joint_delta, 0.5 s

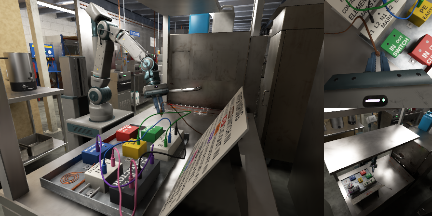R joints -5 10 -17 118 -24 26 56, 549 -142 125, 42 -32 -85, -71 -70 -9, 10. Torso joints 438. Base. Camera 865 -839 356, -39 88 -28, 91 41 1

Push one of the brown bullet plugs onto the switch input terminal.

R482544436509382431555490 B500500500
